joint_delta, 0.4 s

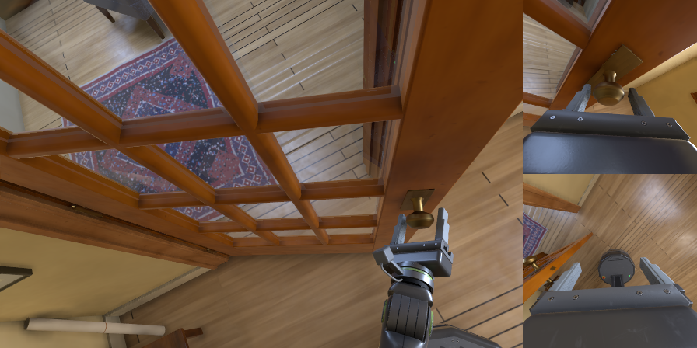R joints 54 -21 64 -8 -116 25, 584 41 1137, 0 0 -100, 0 -100 0, 110. L joints -24 8 105 14 -15 32, 422 312 957, 91 4 -41, 28 -78 55, 70. Torso joints 931. Camera 236 379 1723, 22 34 -92, 34 -91 -25

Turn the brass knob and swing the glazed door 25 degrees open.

R499500503499498499500 L473497529504500490540
